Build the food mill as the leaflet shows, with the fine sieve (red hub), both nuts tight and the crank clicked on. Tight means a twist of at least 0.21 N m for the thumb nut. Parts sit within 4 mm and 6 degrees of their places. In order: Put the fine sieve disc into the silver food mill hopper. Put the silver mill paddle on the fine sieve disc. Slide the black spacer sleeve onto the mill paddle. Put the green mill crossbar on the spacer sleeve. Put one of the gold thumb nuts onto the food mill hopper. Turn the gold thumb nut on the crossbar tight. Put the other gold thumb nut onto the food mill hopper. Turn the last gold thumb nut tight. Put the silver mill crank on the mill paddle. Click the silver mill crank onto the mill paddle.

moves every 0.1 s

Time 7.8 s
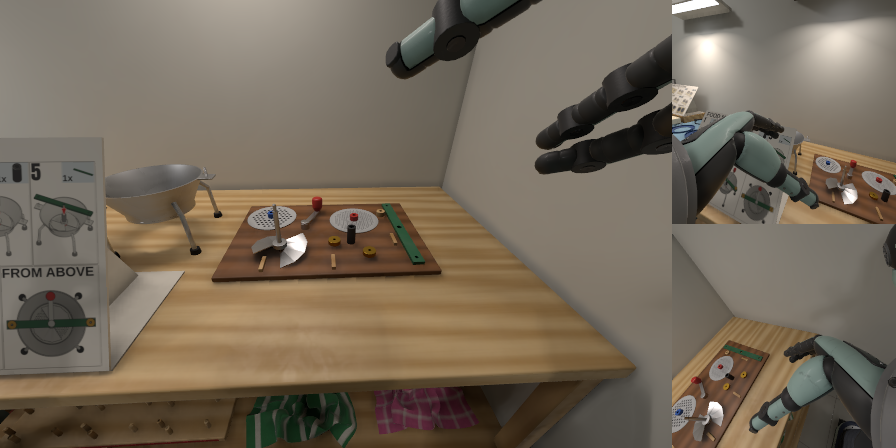C531 R521501286460558571590538520081t513490603i518589604m503590605e585486255 L440502280547554570569527433081t513510603i518411604m503411605e374525224 E500509

R501499499 L501498499
R501497498 L501497498
R501493497e501493495 L501493497e500495498
R501488496501500500500e502486491 L501487496501500500500e499489495
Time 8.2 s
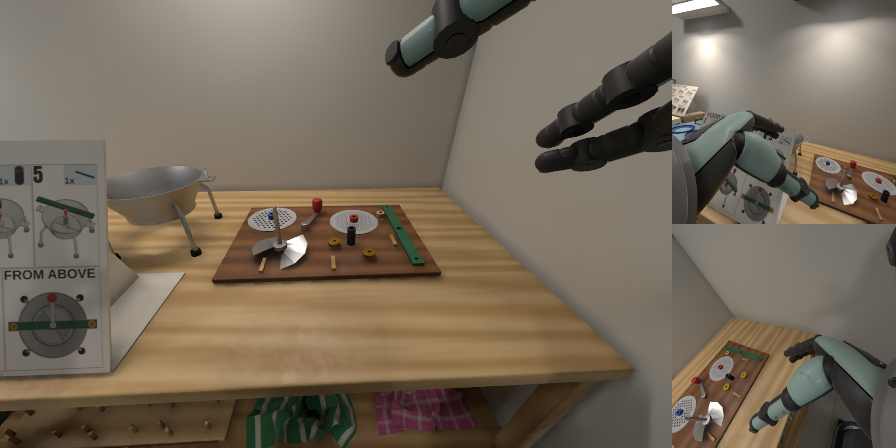C531 R521501287460558571591538520081t513490603i518589604m503590605e585486254 L440502281547554570569527433081t513510603i518411604m503411605e374525225 E500509

R501482495e502481491 L501483495e499483492
R501480496e502478492 L501480496e499479490
R501477498e502476490 L501477498e499475489
R502474499e502475489 L501474498e500473488
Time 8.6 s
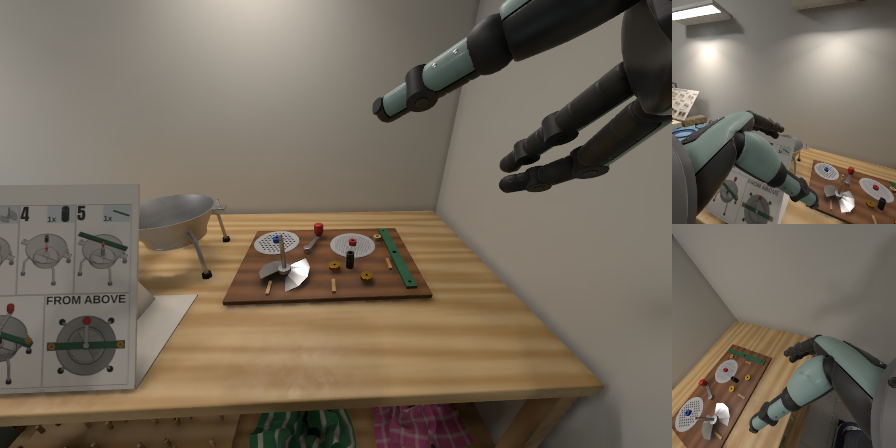C527 R521504293460558571591537520081t513490603i518589604m503590605e586488256 L440505287547554570569528433081t513510603i518411604m503411605e374528228 E500509

R502474499e501475489 L501474499e501473487
R501477499501500500500e501477492 L501476499501500500500e500475488
R501479499e501478494 L501479499e499476489
R501479499e501478494 L501479499e500475489
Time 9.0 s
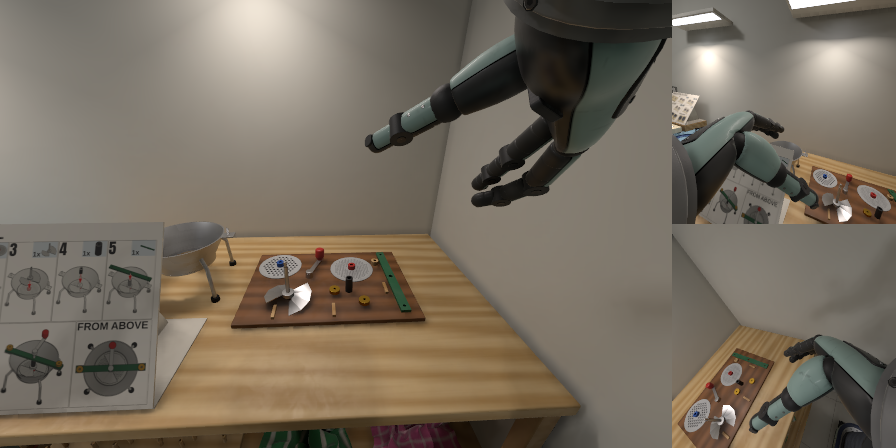C524 R521507301460557572591537520081t513490603i518589604m503590605e586490259 L440508295547553570569528433081t513510603i518411604m503411605e374530230 E500509

R501479499e501478494 L501479499e500474489
R501479499e500478494 L501478498e501474488
R501479499e500478494 L501479498e501474488
R502479499e500478494 L500479499e501474489
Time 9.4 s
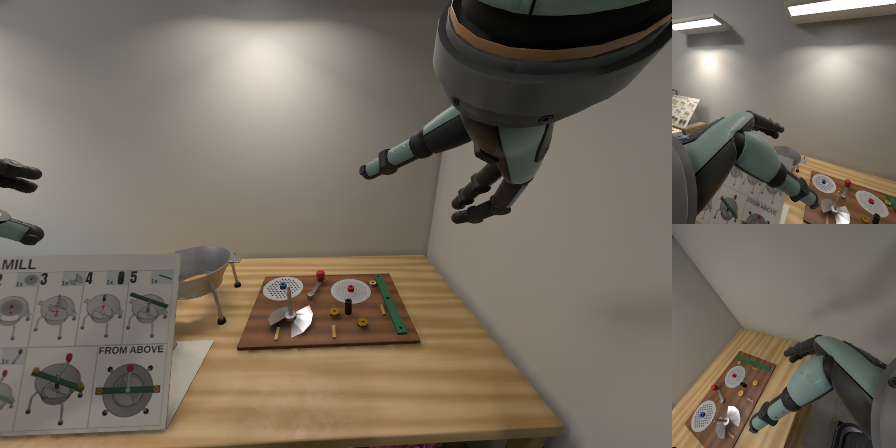C520 R521510308460557572591537520081t513490603i518589604m503590605e586492263 L440511302547553570569528433081t513510603i518411604m503411605e374530232 E500509

R502478499e500478494 L500477499e501472488
R501477499e500477494 L501477500e502470487
R501477500e499477494 L501477500e503470487
R501479500e500478494 L501478499e502472488
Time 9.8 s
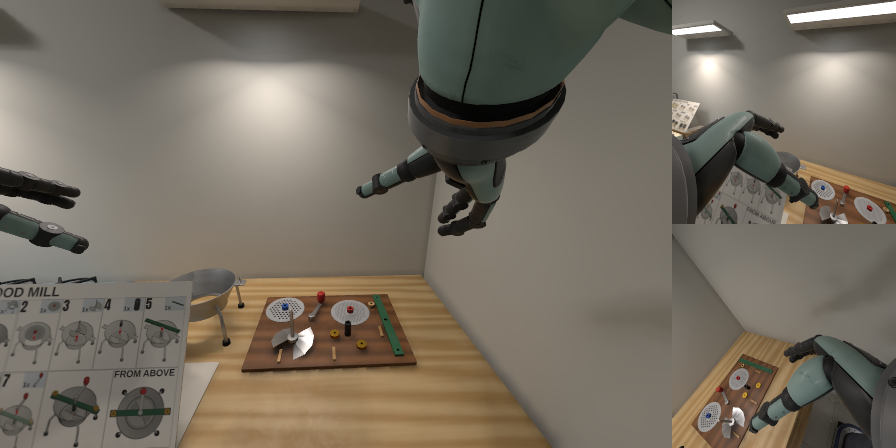C518 R521512315460558572591537520081t513490603i518589604m503590605e586494267 L439513309547553571569528433081t513510603i518411604m503411605e375529234 E500509

R501479499e500479495 L501479499e503472488
R501478499e500479494 L501479499e503471488
R502480500e500479495 L501479499e503472489
R502479500e500479495 L501478499e504471489
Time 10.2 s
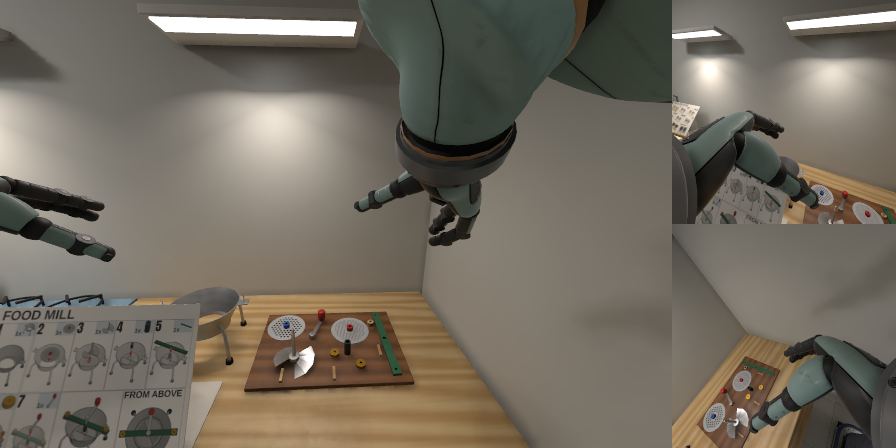C515 R521514321460558572591537520081t513490603i518589604m503590605e586495270 L439515315547553570569528433081t513510603i518411604m503411605e376528234 E500509

R501479499e499479495 L501478499e504470488
R501480499499500501500e499479496 L501480499499500500500e504471489
R501479500e499479496 L501479499e505470489
R501479500500500500500e499479496 L501479500e505471490
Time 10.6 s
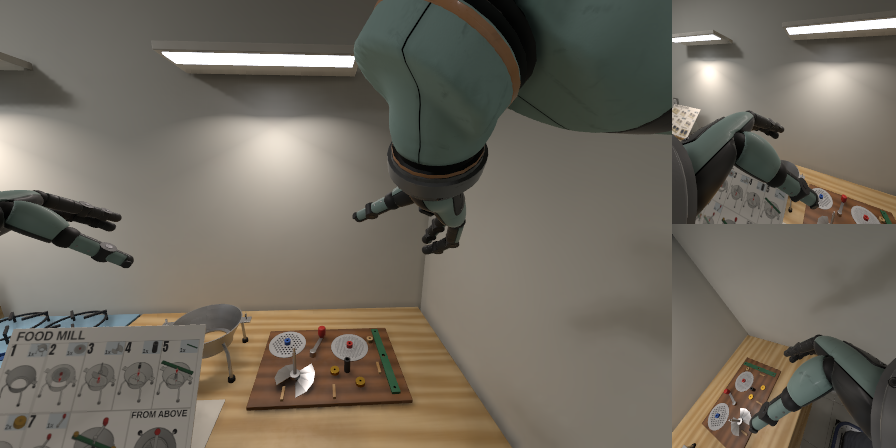C513 R521516326460558571590538520081t513490603i518589604m503590605e585495273 L439517320547554570569527433081t513510603i518411604m503411605e378525234 E500509

R502480499e499479496 L501479500e504472491
R502479500e499479496 L501479500e505471491
R501480500e499479497 L501480499e505472491
R501484499e500480498 L501483499e503474492
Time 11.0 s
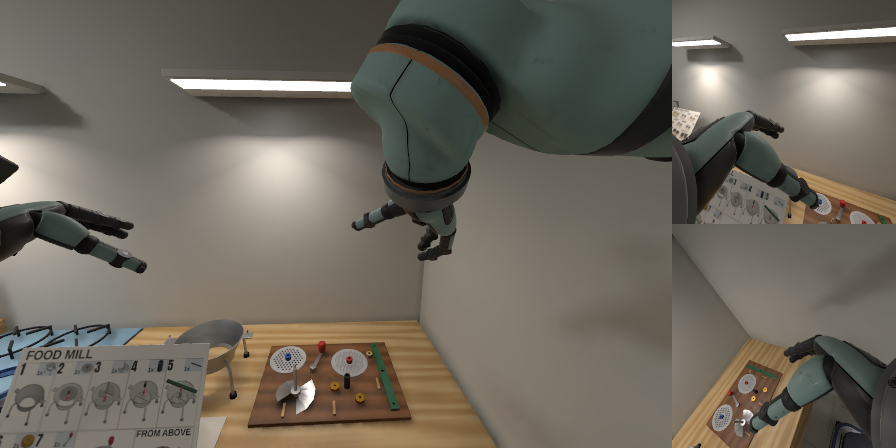C512 R521517331460558571590538520081t513490603i518589604m503590605e585496275 L439518325547554570569527433081t513510603i518411604m503411605e379522233 E500509

R501488499e500484498 L501488500e503478494
R502493500e500490498 L501493500e503486496
R502497500499500500500
hold
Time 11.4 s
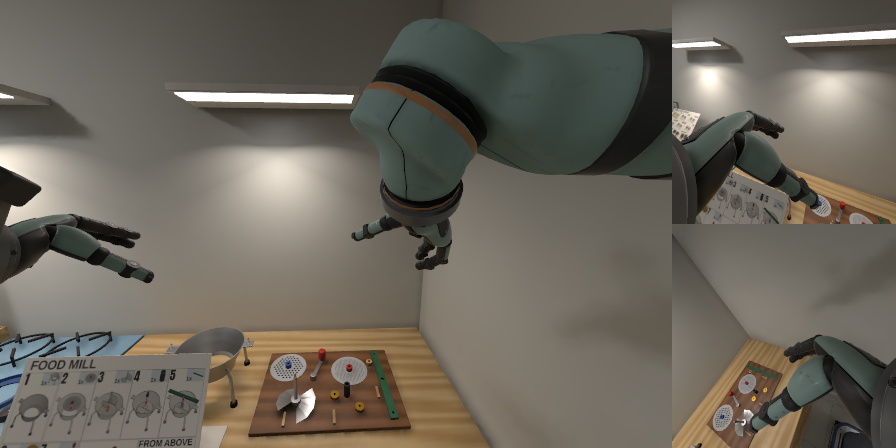C511 R521520332460559571590538520081t513490603i518589604m503590605e585495276 L439521326547554570569527433081t513510603i518411604m503411605e380520233 E500509

hold
hold
hold
B501500501
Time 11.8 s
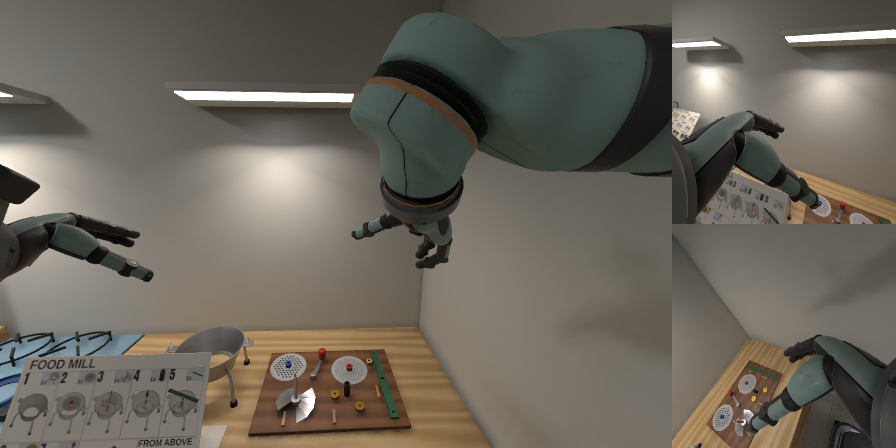C511 R521519332460559571590538520081t513490603i518589604m503590605e585495276 L439520326547554570569527433081t513510603i518411604m503411605e380520233 E500509

B504503509
B511507523
B518511538
L497500505499500500500 B523516551
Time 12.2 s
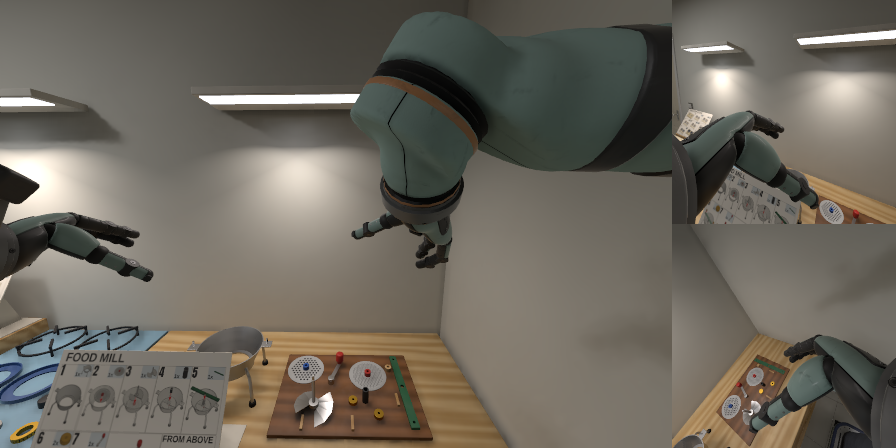C511 R521519332460558571590538520081t513490603i518589604m503590605e585495274 L439520326547554570569528433081t513510603i518411604m503411605e380520236 E500509

B528519561
B531521567
B532522569
L499498497 B531522568
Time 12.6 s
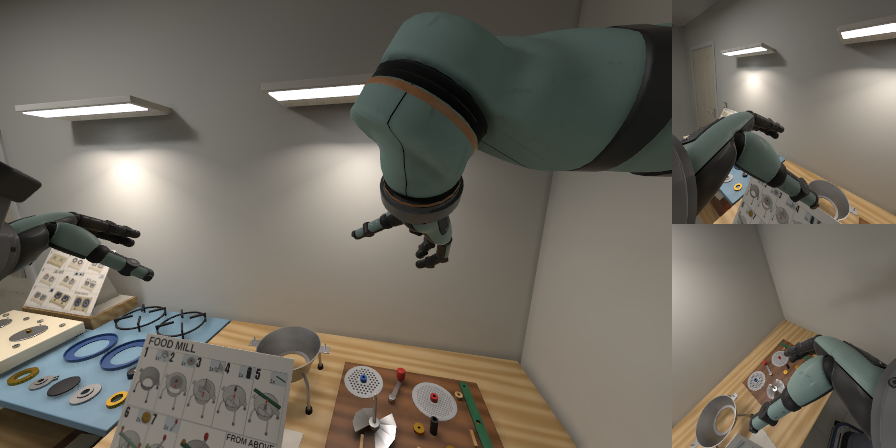C511 R521520332460559570590538520081t513490603i518589604m503590605e587495271 L440520326547555569569527433081t513510603i518411604m503411605e382520233 E500509

B529520564
B525518556
B520514544
B514509530
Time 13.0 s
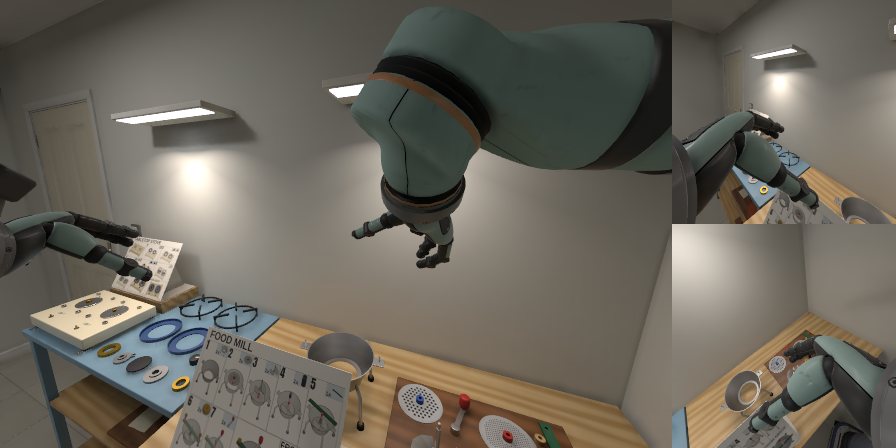C511 R521519332460559571591537520081t513490603i518589604m503590605e587495272 L440520326547554570569527433081t513510603i518411604m503411605e382520232 E500509

B507504515
hold
B501500501
B502501503
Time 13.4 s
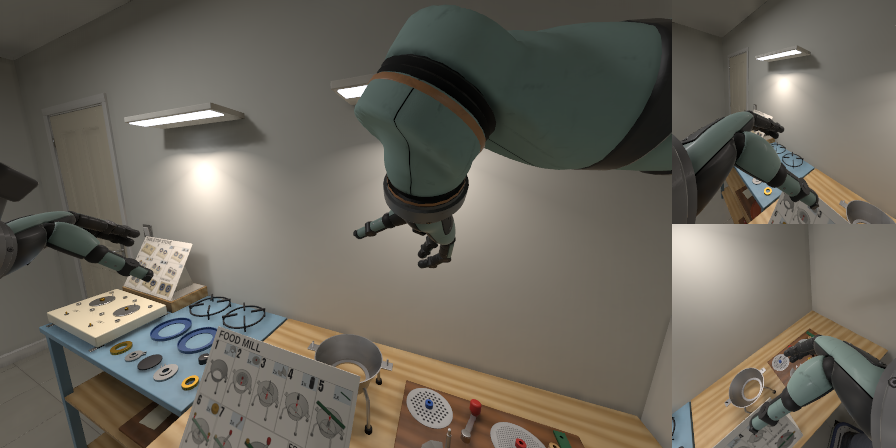C511 R521519332460558571590538520081t513490603i518589604m503590605e585495275 L440520326547554570569528433081t513510603i518411604m503411605e380520233 E500509

B502502505
B502502506
B504502507
B505502509
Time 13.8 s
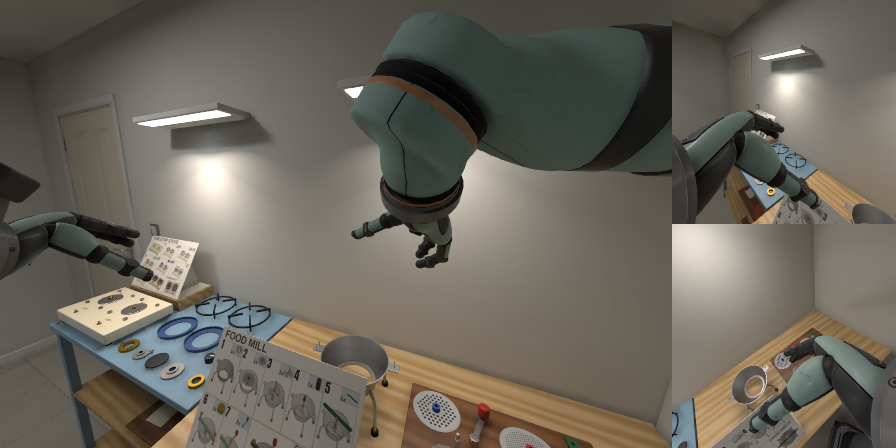C511 R521519332460559571591538520081t513490603i518589604m503590605e586495275 L439520326547554570569527433081t513510603i518411604m503411605e381520233 E500509

B505503510
B505503511
B505504512
B506504514
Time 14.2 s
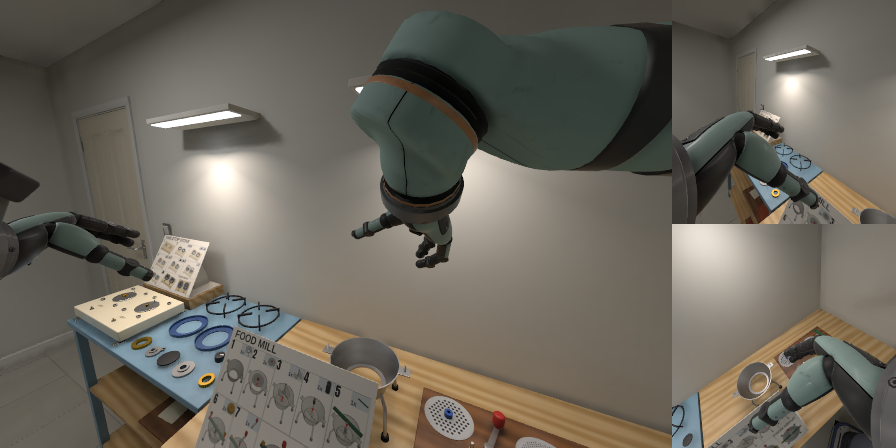C511 R521519332460559571590538520081t513490603i518589604m503590605e585495275 L439520326547554570569527433081t513510603i518411604m503411605e380520233 E500509

B507504515
B507505515
B508505516
B508505517
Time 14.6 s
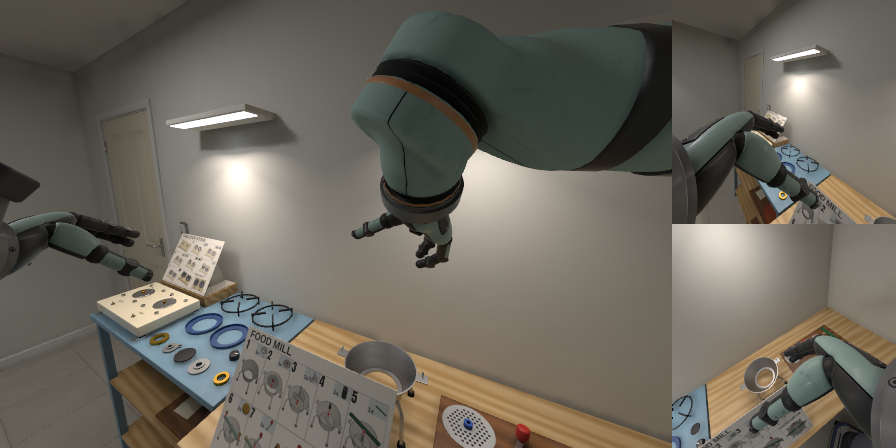C511 R521519332460559571591538520081t513490603i518589604m503590605e586495275 L439520326547554570569527433081t513510603i518411604m503411605e381520233 E500509

B508505517
B508505517
B508505517
B508505517
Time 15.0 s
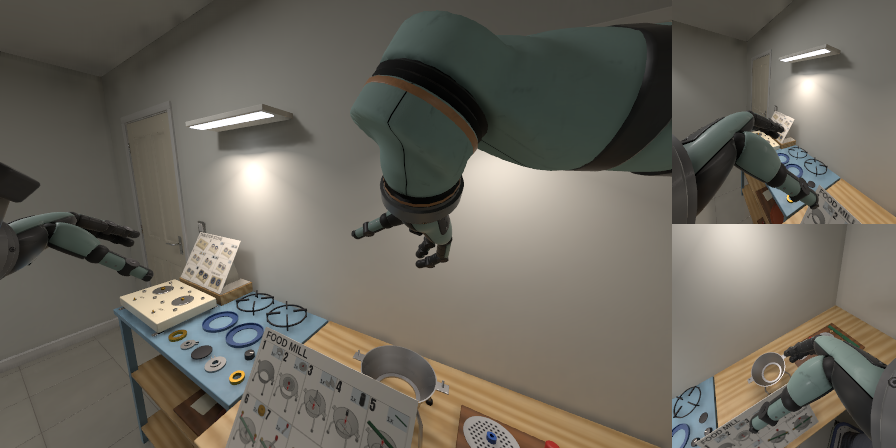C511 R521519332460559571590538520081t513490603i518589604m503590605e585495275 L439520326547554570569527433081t513510603i518411604m503411605e381520233 E500509

B508505517
B508505517
B508505517
B508505517
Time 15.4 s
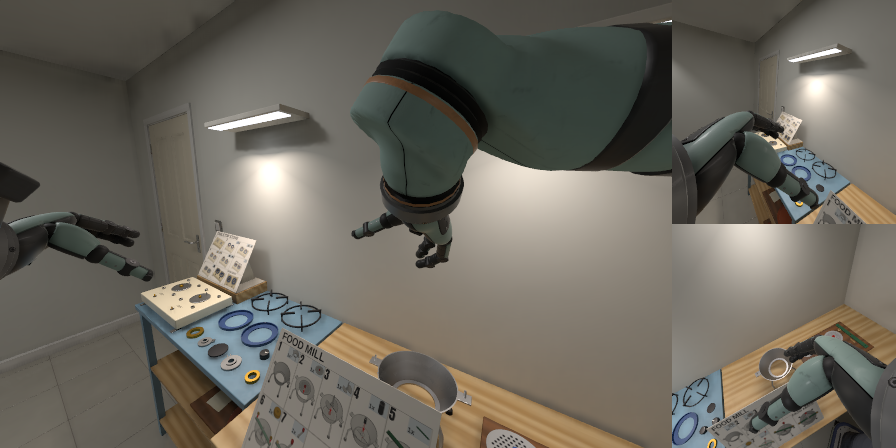C511 R521519332460559571591538520081t513490603i518589604m503590605e585495274 L439520326547554570569527433081t513510603i518411604m503411605e381520233 E500509

B508505516
B507504515
B506504514
B506504513
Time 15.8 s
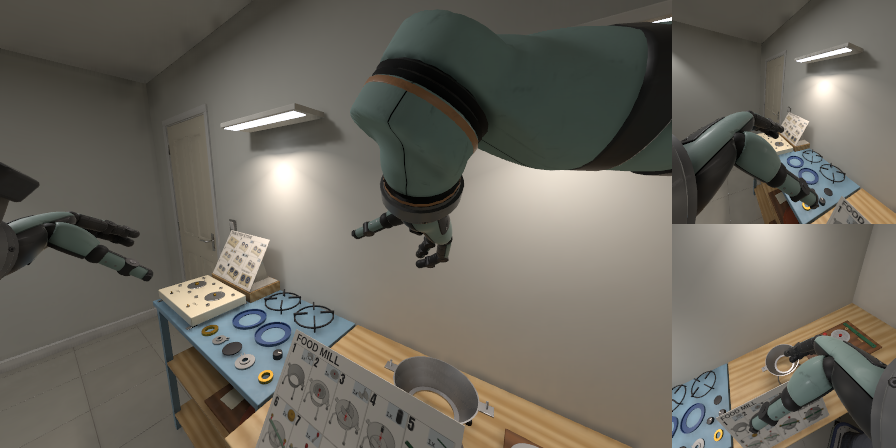C511 R521519332460559571591538520081t513490603i518589604m503590605e585495274 L439520326547554570569527433081t513510603i518411604m503411605e381520233 E500509

B506503511
B505503510
B504503510
B504503509
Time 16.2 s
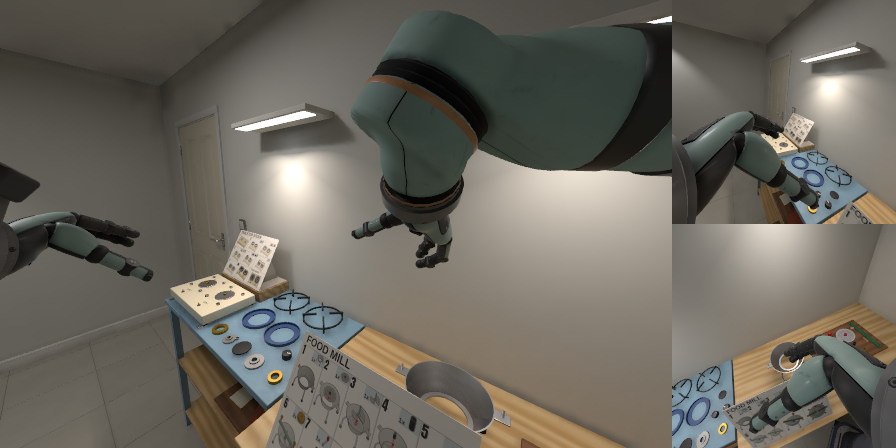C511 R521519332460559571590538520081t513490603i518589604m503590605e585495275 L439520326547554570569527433081t513510603i518411604m503411605e381520233 E500509

B503502507
B502501505
B502501503
B502501502
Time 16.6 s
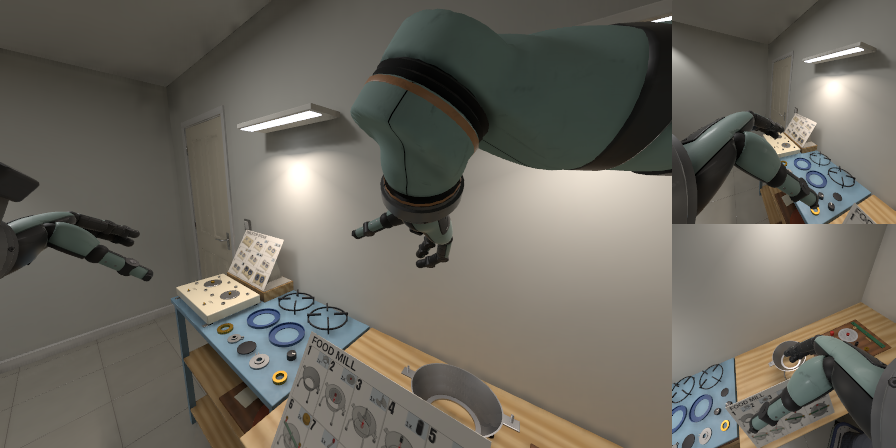C511 R521519332460559571591538520081t513490603i518589604m503590605e585495275 L440520326547554570569527433081t513510603i518411604m503411605e381520233 E500509

hold
hold
hold
hold
hold
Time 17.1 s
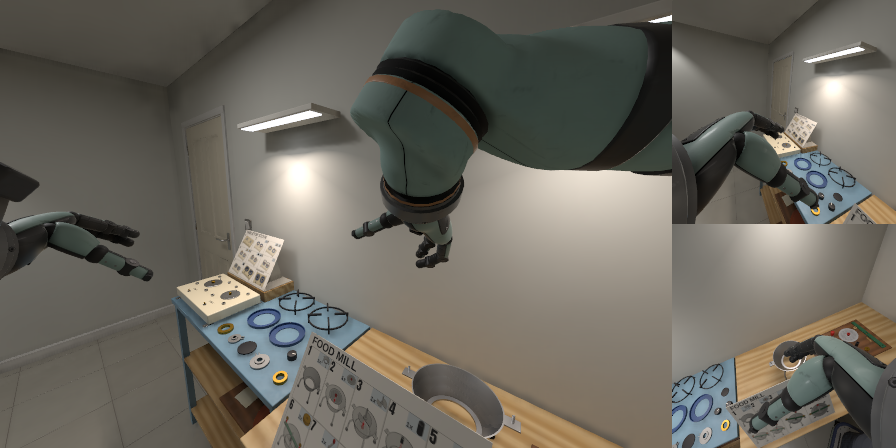C511 R521519332460559571590538520081t513490603i518589604m503590605e585495275 L439520326547554570569527433081t513510603i518411604m503411605e381520232 E500509

hold
hold
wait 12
E497502
E480516
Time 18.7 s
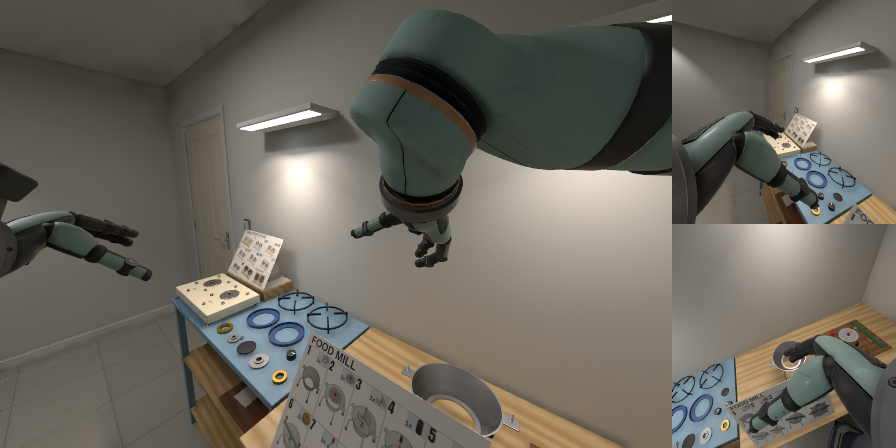C511 R520519332460559570590538520081t513490603i518589604m503590605e585495276 L439520326547554570569527433081t513510603i518411604m503411605e381520232 E500509

E450539
E416565
E388586
E374598
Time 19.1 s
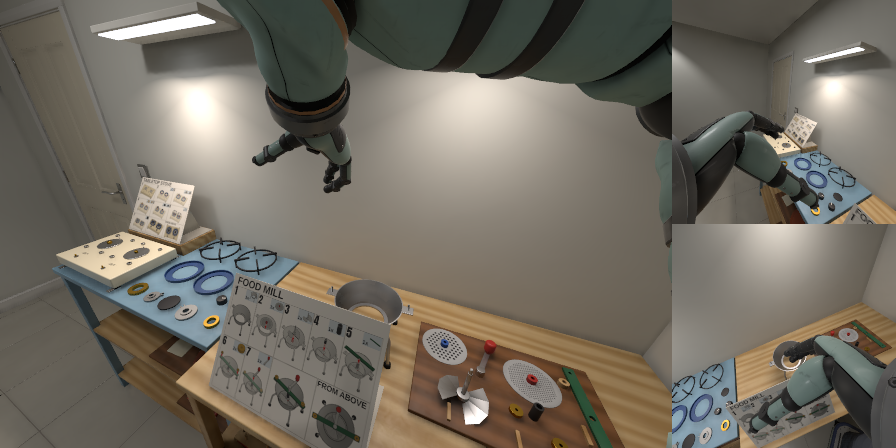C524 R490515334441559556580538546081t513490603i518589604m503590605e568491299 L414516304524554580586527456081t513510603i518411604m503411605e386516197 E483522

E376596
E394582
E426557
hold
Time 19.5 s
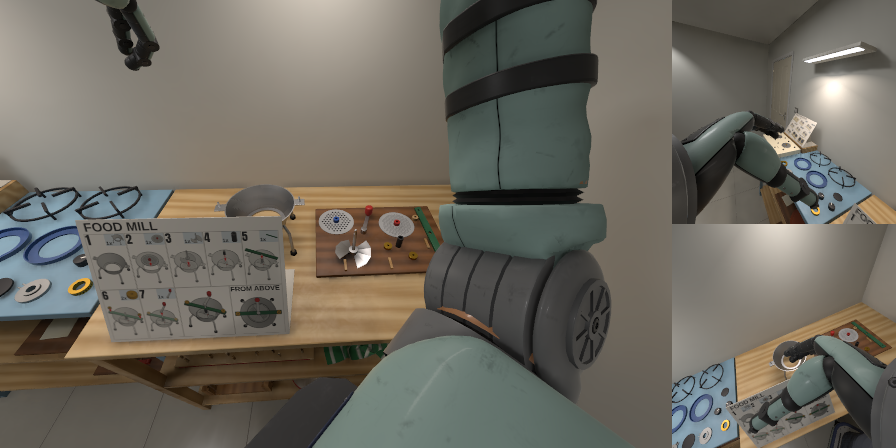C546 R442509319421559520548538579081t513490603i518589604m503590605e527485326 L390510256482554582596527503081t513510603i518411604m503411605e417509148 E454545

hold
hold
hold
hold
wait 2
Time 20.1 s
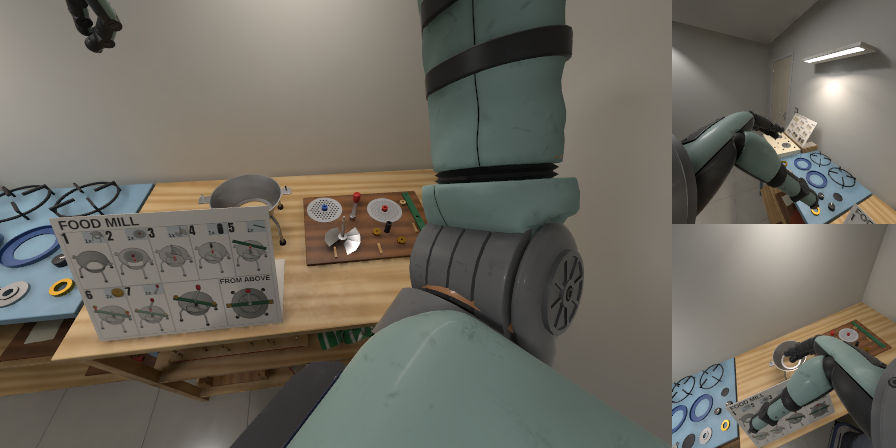C548 R439508317421559517545538581081t513490603i518589604m503590605e524484327 L389509252479554581596527506081t513510603i518411604m503411605e420509146 E452546

B501501504
B503503516
B505507532
B508511547
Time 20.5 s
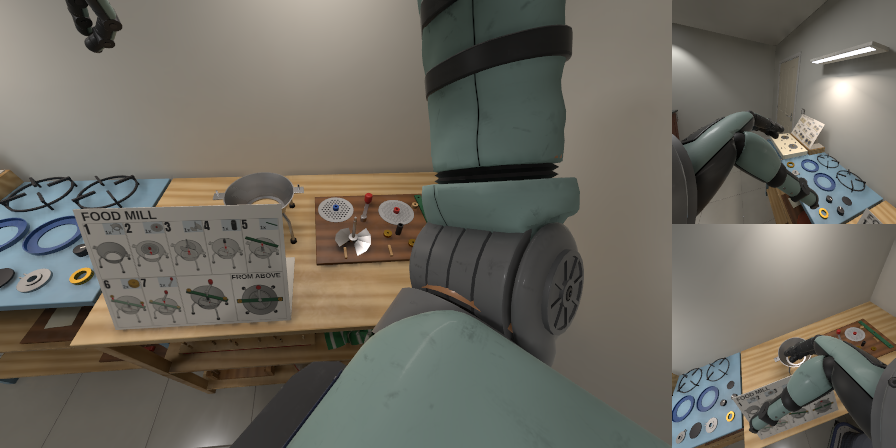C548 R439508317421558517545538581081t513490603i518589604m503590605e525484326 L389509252479554581596528506081t513510603i518411604m503411605e418509147 E452546

B510513559
B511514565
B511514566
B511514562
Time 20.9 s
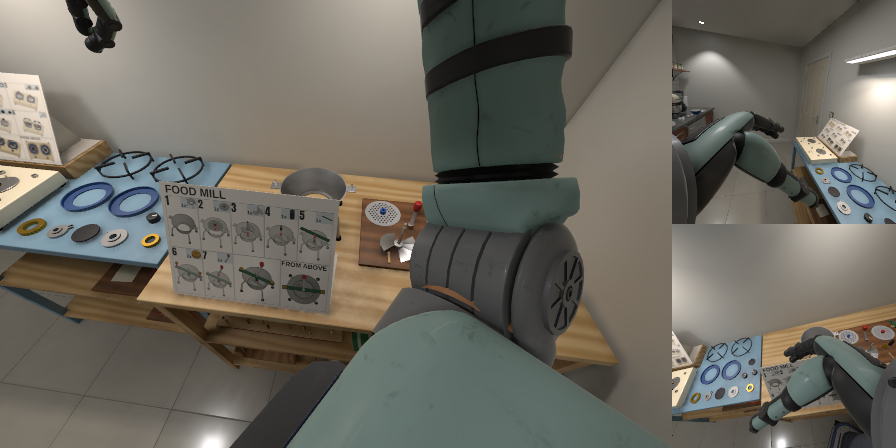C548 R439508317421559517546538581081t513490603i518589604m503590605e528484326 L389509252479554581596527506081t513510603i518411604m503411605e420509148 E452546

B509512553
B507509540
B504505524
B504503509
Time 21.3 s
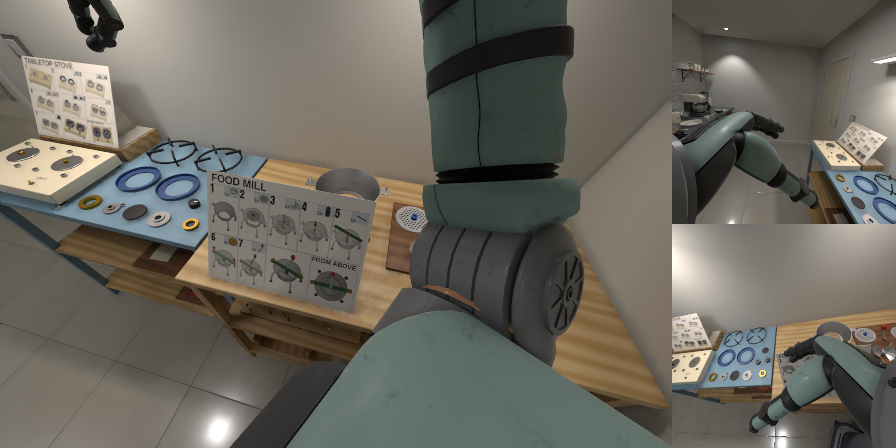C548 R439508317421559517546537581081t513490603i518589604m503590605e526484327 L390509252479554581596527506081t513510603i518411604m503411605e421509147 E452546

B513505501
B527509499
B538513499
B542515499
